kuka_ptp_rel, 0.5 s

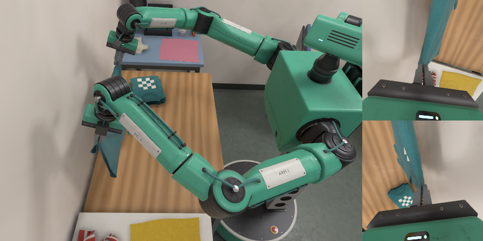R joints 101 26 -80 65 -99 92 -52, 790 -194 377, 34 0 -94, 94 0 34, 3. L joints 100 26 -78 66 78 -93 -52, 786 196 378, 34 0 -94, -94 1 -34, 4. Torso joints 628. Base. Camera 570 647 999, -5 -65 -76, -100 2 5

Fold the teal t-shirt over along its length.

R: PTP_REL {A1 -0.48, A2 1.63, A3 0.02, A4 3.79, A5 -0.01, A6 0.11, A7 2.13}
R: GRIP(0.3)
L: PTP_REL {A1 -0.72, A2 1.64, A3 0.19, A4 3.85, A5 -0.08, A6 -0.20, A7 2.12}
L: GRIP(0.0)
